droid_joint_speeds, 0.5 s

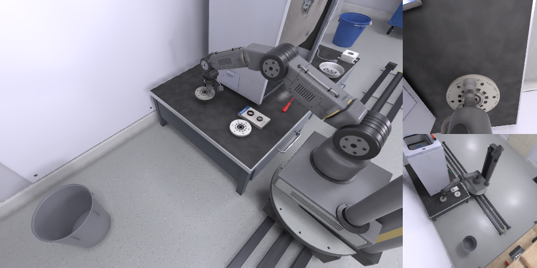R joints 0 65 -2 54 2 61 -2, 698 -12 406, 0 0 -100, 0 100 0, 0. Torso joints 42. Base. Camera 125 598 1101, 46 -43 -77, -70 -71 -2

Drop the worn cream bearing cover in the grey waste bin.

[0.00, -0.01, 0.00, 0.01, 0.00, 0.01, 0.00, 1.00, 0.000, 0.000, 0.009, 0.000]
